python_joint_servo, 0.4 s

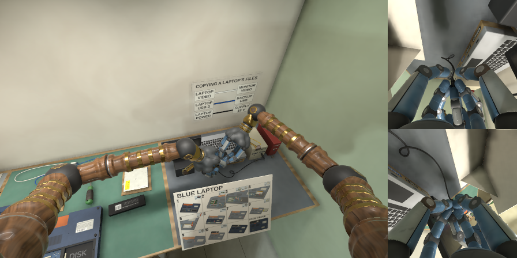R joints 44 54 -82 76 96 -96 -89, 623 -147 180, -45 52 -73, -33 66 68, 5, tips 0 -12 177, 13 0 177, 2 13 177, -12 -2 177. L joints 37 53 -102 109 45 -57 -33, 600 -115 164, 24 -52 -82, 39 82 -41, 26, tips 0 23 179, 22 0 179, 0 -22 179, -20 1 177. Torso joints 528. Base. Camera 118 -1 952, 68 0 -73, 0 -100 0
right.servo_j([0.775, 0.944, -1.432, 1.325, 1.674, -1.678, -1.559])
right.gripper.move(0.005)
right.move_thumb(0.000, -0.012, 0.177)
right.move_index(0.013, 0.000, 0.177)
right.move_middle(0.002, 0.013, 0.177)
right.move_ring(-0.012, -0.002, 0.177)
left.servo_j([0.650, 0.930, -1.784, 1.894, 0.779, -0.995, -0.577])
left.gripper.move(0.026)
left.move_thumb(0.000, 0.023, 0.179)
left.move_index(0.022, 0.000, 0.179)
left.move_middle(0.000, -0.022, 0.179)
left.move_ring(-0.020, 0.001, 0.177)
torso.move(0.528)
base.move(0.000, 0.000, 0.000)

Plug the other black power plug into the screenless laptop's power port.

right.servo_j([0.776, 0.943, -1.432, 1.327, 1.674, -1.678, -1.558])
right.gripper.move(0.000)
right.move_thumb(0.000, 0.000, 0.170)
right.move_index(-0.005, 0.000, 0.166)
right.move_middle(0.001, -0.005, 0.166)
right.move_ring(0.005, 0.000, 0.166)
left.servo_j([0.714, 0.855, -1.816, 1.929, 0.633, -0.970, -0.508])
left.gripper.move(0.028)
left.move_index(0.023, 0.000, 0.179)
left.move_middle(0.000, -0.024, 0.179)
left.move_ring(-0.028, 0.000, 0.180)
